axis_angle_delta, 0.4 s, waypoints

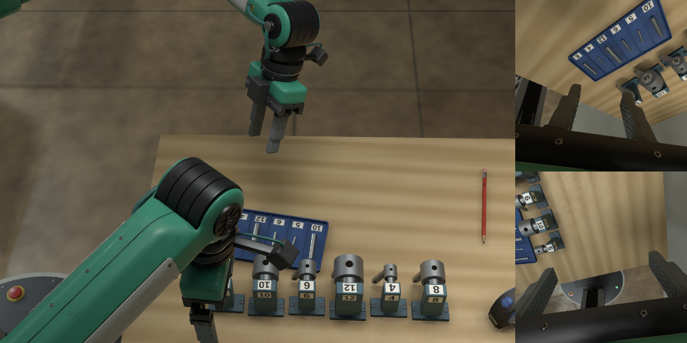R 607 -194 321, 0 0 -100, 0 -100 0, 110. L 608 191 192, -19 -37 -91, 64 -75 17, 48. Camera 761 -628 1137, -13 61 -78, 99 14 -5

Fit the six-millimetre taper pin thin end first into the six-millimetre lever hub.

right position: 0.0 0.0 0.0
left position: 1.5 -3.1 -5.1; rotation: -0.39 0.39 0.83 25.5; gripper: 3.0
